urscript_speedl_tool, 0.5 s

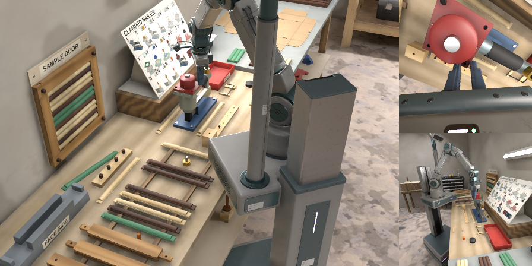R -2 988 1689, 0 100 0, -15 0 99, 16. Base. Camera 1179, 0 59 81, 100 1 0

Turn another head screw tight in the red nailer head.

speedl(in_tool([0.004, 0.006, 0.001, 0.01, 0.00, -1.62]), a=5)
rq_move(255)
set_base([0.000, 0.000, 0.000])
